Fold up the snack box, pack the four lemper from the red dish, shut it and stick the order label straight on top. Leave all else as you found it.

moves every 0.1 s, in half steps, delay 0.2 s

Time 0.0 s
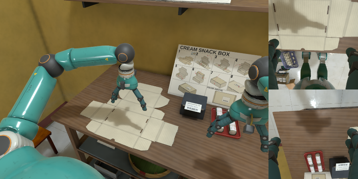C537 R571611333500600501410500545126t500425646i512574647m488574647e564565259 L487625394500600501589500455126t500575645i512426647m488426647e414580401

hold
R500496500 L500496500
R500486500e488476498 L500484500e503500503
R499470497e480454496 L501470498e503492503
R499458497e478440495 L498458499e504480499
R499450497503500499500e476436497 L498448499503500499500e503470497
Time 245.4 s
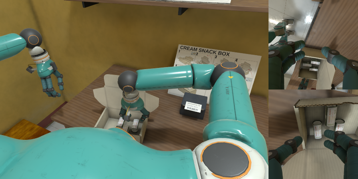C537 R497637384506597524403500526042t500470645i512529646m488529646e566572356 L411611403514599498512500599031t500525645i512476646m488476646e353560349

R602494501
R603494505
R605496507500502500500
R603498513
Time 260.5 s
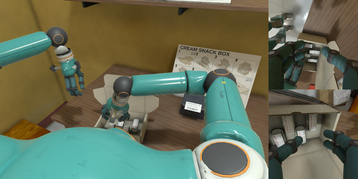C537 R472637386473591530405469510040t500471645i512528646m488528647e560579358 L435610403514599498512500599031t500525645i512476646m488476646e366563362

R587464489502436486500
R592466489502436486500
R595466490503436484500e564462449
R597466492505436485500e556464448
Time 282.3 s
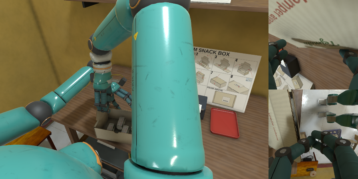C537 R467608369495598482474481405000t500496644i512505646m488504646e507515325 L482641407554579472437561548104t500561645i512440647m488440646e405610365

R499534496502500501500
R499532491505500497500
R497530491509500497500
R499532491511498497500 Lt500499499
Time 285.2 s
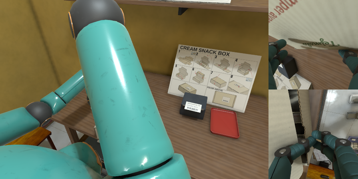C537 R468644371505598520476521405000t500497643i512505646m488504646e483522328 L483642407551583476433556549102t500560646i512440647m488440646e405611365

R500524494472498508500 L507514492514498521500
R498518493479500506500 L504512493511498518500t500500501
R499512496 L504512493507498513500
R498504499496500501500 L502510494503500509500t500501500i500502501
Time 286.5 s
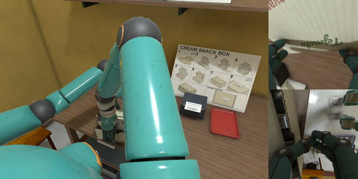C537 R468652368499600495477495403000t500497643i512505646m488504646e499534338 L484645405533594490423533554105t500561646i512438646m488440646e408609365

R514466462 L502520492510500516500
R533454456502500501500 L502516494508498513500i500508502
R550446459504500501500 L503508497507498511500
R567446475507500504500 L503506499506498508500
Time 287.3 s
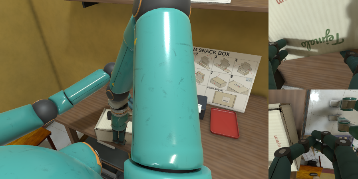C537 R482637358496600502477501403000t500496643i512505646m488504646e510516326 L485648404522598498420519557105t500562646i512440647m488440646e411608365

R583464517518500508500e613496445 L500508500505500506500
R563474513515500507500e591506455 L500508500
R539486508510500503500e560508470 L500510500503498505500
R517488505e526502483
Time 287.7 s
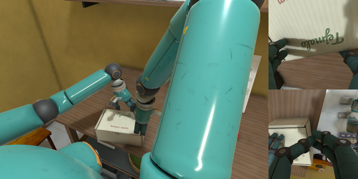C537 R501628362489598517477514404000t500496643i512505646m488504646e532511314 L485648404519598500420516557103t500561645i512440647m488440646e412608365

R505496504e506500494
Re497498501 Li500505500
hold
hold
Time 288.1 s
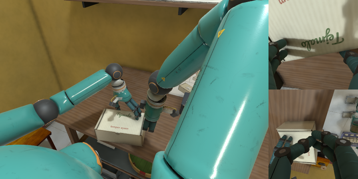C537 R507626363487597521477518404000t500496643i512505646m488504646e540512310 L485648404519598500419515557103t500561645i512440647m488440646e412608365

Li500505501
hold
R500500500 L499510502
L500512500i500505502
L500514500
hold
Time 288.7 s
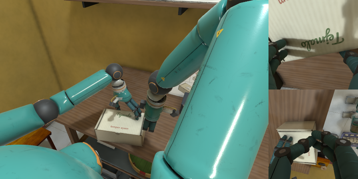C537 R507626363487597521477518404000t500496643i512505646m488504646e540512310 L485648404518598500419515557103t500561645i512440646m488440646e412608365

hold
Rt500500501 L500516500i500505502
hold
L500514500
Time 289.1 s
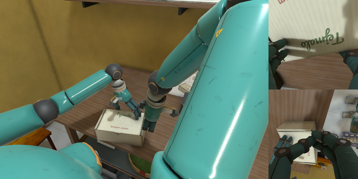C537 R507626363487597521477518404000t500496643i512505646m488504646e540512310 L485648404519598500420516557103t500561645i512440646m488440646e412608365

hold
hold
R511502505503500499500t500498500i500501500m500501500 L501500503t500507500i500497503m500492500
R525504514508502496500t500491501i500506500m500507500 L500482506t500513500i500493503m500490501
R549508526515506492500t500484502i500513501m500514501 L497456510505504504500i500491502m500491501
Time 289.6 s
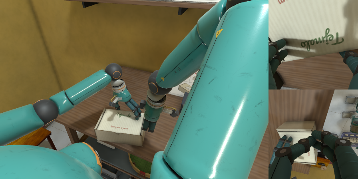C537 R507626363487597521477518404000t500497644i512505646m488504646e540512310 L485649404519598500420516557103t500561645i512440646m488440646e412608365

R568514532521508488500t500483501i500514500m500515500 L489436507508514502500t500505501i500490499m500493500
R580518538526510485500i500510500e556536488 L472444495511528504500t500503500i500494498
R586520541528510484500t500495500i500505500e572556485 L455462484515542505500
R586520546529510482500m500502500e584574478 L443476476518552503500m500499500e426496517
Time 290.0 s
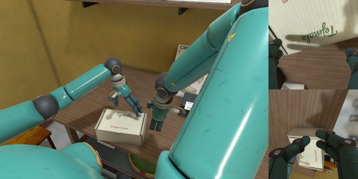C537 R516628368494595531475528407015t500483645i512515647m488515647e546515309 L484640405518598502422513561126t500573646i512429649m488429647e412604367

R588522546529512482500t500501500e585588476 L439482473520558504500i500499499e409484522
R590518547531512482500t500501500e578590472 L436484470522560505500e406476519
R591520545531512482500e567592473 L435486467520560504500e412484508
R590520547531510482500e554588475 L434484469518560503500
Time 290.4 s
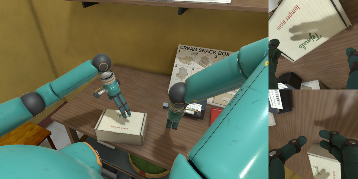C537 R535632378508587549472549418025t500478645i512520646m488520646e562530305 L473633401517598510448500586126t500575645i512427647m488426647e397602370

R589520544528510484500e536574486 L436484470520558504500
R576520538524510484500e520554496 L439486473519556506500
R558514531521508488500e510538501 L443488474517552505500
R534506519513504493500 L458488481512540502500
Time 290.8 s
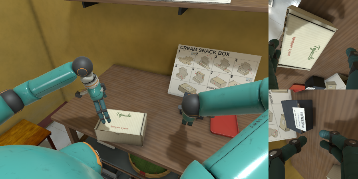C537 R556636388523573564473569433024t500479645i512520647m488520646e574547301 L459630394520596518490484598126t500575645i512426647m488426647e379600371

R515508507505500497500 L471496485506526502500
L487496494504512501500
hold
hold
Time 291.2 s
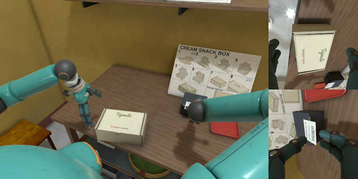C537 R564637392530565570475576441024t500479645i512520647m488520646e575553301 L450627390523595521520474594126t500575645i512426647m488426647e367598368

L500502500
hold
hold
R500502500
hold
R500502500
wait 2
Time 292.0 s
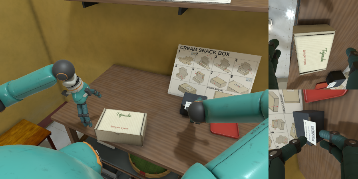C537 R564638392530564571475577441024t500479645i512520647m488520646e575553301 L449627390523595522521473594126t500575645i512426647m488426647e366598368

hold
R503508505503502499500
R506518508503502497500
R512532516508500496500
R514540523509500497500e513570500
R512536523509500499500e522592482
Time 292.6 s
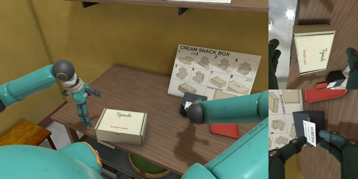C537 R565639393531563571475578442024t500479645i512520647m488520646e575555302 L449627390523595522521473594126t500575645i512426647m488426647e366598368

R511524520507500498500e522596471
R512514521505500497500e515598465
R515510519e507572477
R515508519503500499500
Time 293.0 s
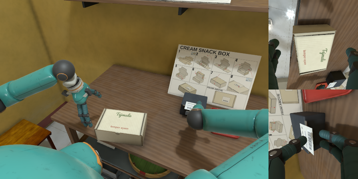C537 R568646398532559574477581446024t500479645i512520647m488520646e578572300 L450627390523595522521474594126t500575645i512426647m488426647e366598368

R507502519503500499500
R504498514
R502500507
hold
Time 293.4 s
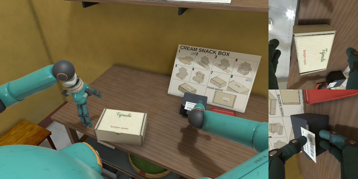C537 R570648402533557575477582447024t500479645i512520647m488520646e579581298 L449627390523595522521473594126t500575645i512426647m488426647e366598368

hold
Rt500502500i500498500m500498500
Rt500504500i500495500m500495500
hold
Rt500504500i500495500m500495500
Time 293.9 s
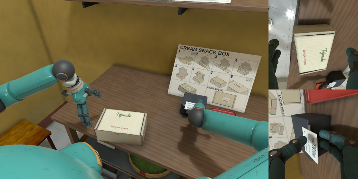C537 R571648403533557575477582448022t500480645i512519647m488520646e579581298 L449627390523595522521473594126t500575645i512426647m488426647e366598368

Rt500504500i500495500m500495500
Rt500504500i500495500m500495500
Rt500504500i500495500m500495500
Rt500504500i500495500m500495500
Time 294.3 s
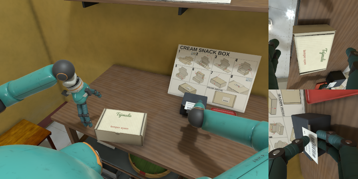C537 R571648403533557575477582448011t500485645i512513647m488514647e579581298 L449627390523595522521473594126t500575645i512426647m488426647e366598368

Rt500504500i500495500m500495500
Rt500504500i500495500m500495500
Rt500504500i500496500m500495500
Rt500502501
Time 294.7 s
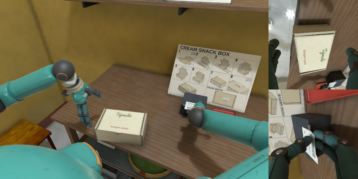C537 R571648403533557575477582448001t500490645i512507647m488508647e579581298 L449627390523595522521473594126t500575645i512426647m488426647e366598368

Rt500507497i500494497m500495497
Rt500516491i500487493m500488493
Rt500525484i500480488m500482489
Rt500523485i500481489
